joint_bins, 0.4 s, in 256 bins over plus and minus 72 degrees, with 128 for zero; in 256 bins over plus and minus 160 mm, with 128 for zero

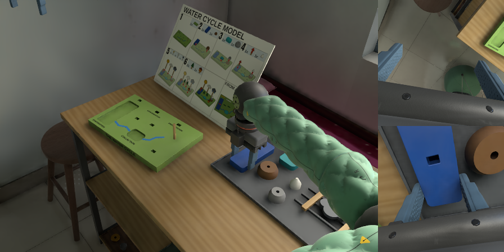R joints 86 38 -97 86 -93 81 -109, 882 -203 26, 0 0 -100, -39 -92 0, 53. L joints 105 55 -92 77 -84 102 -158, 875 522 337, 0 0 -100, 0 -100 0, 110. Torso joints 566. Camera 123 -431 776, 69 36 -63, 47 -88 0

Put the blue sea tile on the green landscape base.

130 128 129 129 129 130 129 102 128 128 128 128 128 128 128 255 128
